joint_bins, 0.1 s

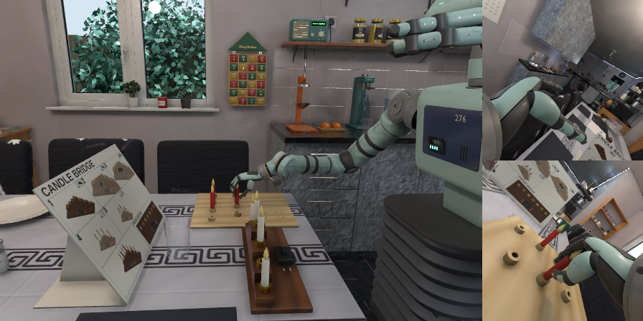R joints 21 40 -13 95 23 -52 52, 595 -348 59, 40 -5 -92, 91 -11 40, 12, tips 13 28 104, 20 52 105, 5 53 104. L joints 14 77 34 138 69 -85 156, 457 356 504, 85 -51 -15, -52 -85 -4, 81, tips 13 10 103, 18 -89 104, 3 -89 105. Torso joints 233. Base. Camera 637 672 464, -5 -96 -26, -100 5 2

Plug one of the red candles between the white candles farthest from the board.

129 129 129 130 130 126 128 0 128 128 128 128 128 128 128 128 128 128 128 128 128 128 128 128 255 128 128 128 128 128 128 128 128 128 128 128 128 128
